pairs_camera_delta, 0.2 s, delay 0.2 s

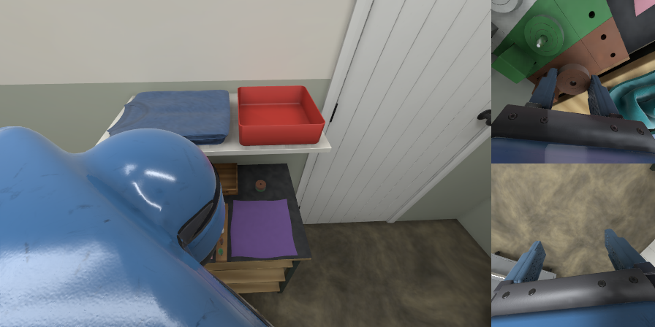R 627 610 500, 0 70 72, -62 -56 55, 94. L -388 55 939, -13 60 79, -70 51 -50, 49. Head 52 46. Camera 776, 0 -70 -72

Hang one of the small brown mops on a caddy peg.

L: position x=+0 y=+10 z=+10 grip=-5 | head pan=-0.2 tilt=+0.1
